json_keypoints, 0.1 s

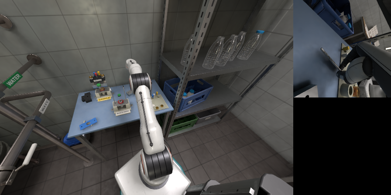R 537 -335 830, -29 31 -91, -73 -69 0, 0, tips 22 56 176, 23 80 178, 9 64 91, -14 59 80, -31 59 73. Base. Camera 4 102 1461, 54 -46 -70, -65 -76 0
{"arm": {"points": [572.0, -371.9, 938.9, 544.6, -327.6, 830.3, 530.1, -341.4, 830.2], "thumb": [21.6, 56.2, 176.1], "index": [22.8, 80.5, 177.8], "middle": [8.8, 63.7, 91.1], "ring": [-13.8, 59.0, 80.4], "little": [-31.0, 59.0, 72.5]}, "base": [0.0, 0.0, 0.000]}

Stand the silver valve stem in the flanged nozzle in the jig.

{"arm": {"points": [571.9, -370.9, 958.9, 544.7, -326.0, 850.5, 530.2, -339.9, 850.2], "thumb": [22.5, 65.7, 173.2], "index": [23.9, 72.7, 175.2], "middle": [8.7, 64.2, 89.6], "ring": [-14.7, 60.3, 79.9], "little": [-30.4, 58.9, 72.1]}, "base": [0.0, 0.1, 0.000]}
